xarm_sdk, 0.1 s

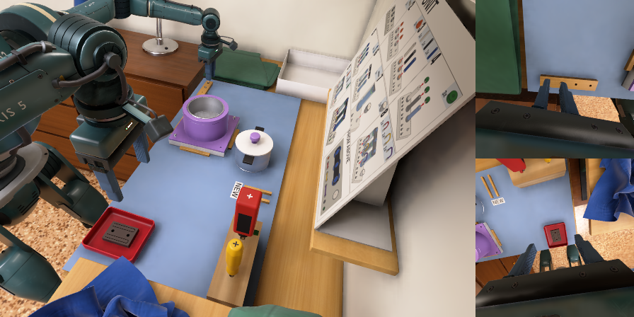R 431 -49 293, 1 0 -100, 2 -100 0, 76. L 308 658 73, -1 0 -100, -13 -99 0, 20. Base. Camera 663 -300 654, -15 68 -71, 96 28 7
right.set_servo_cartesian([430.7, -48.5, 293.5, -179.7, -0.6, 0.9])
right.set_gripper_position(584)
left.set_servo_cartesian([307.6, 657.9, 72.9, -180.0, 0.6, -7.2])
left.set_gripper_position(154)
base.move(0.0, 0.0, 0.0)

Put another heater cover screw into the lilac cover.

right.set_servo_cartesian([430.8, -48.8, 292.7, -179.7, -0.5, 0.8])
left.set_servo_cartesian([296.1, 671.2, 68.0, -179.5, 0.7, 0.1])
base.move(0.0, 0.2, 0.0)
